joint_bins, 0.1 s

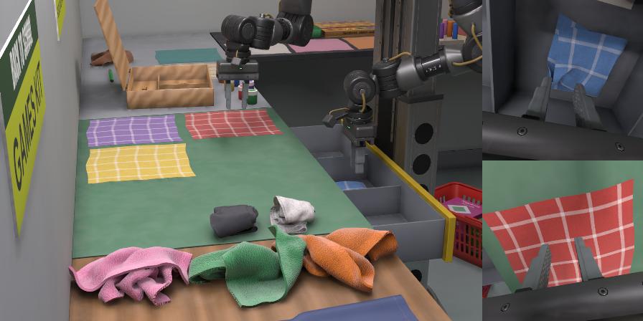R joints -2 10 -38 111 19 -102 -57, 342 -135 877, 5 -1 -100, 97 -22 5, 33. L joints -29 18 -38 108 19 -75 10, 139 179 767, -1 0 -100, -22 -98 0, 30. Torso joints 932. Base. Camera 1101 1709 1437, -36 -87 -34, -92 39 -1

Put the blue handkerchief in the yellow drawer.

128 128 128 128 128 128 128 76 126 124 137 124 121 129 126 76 128 128 128 128
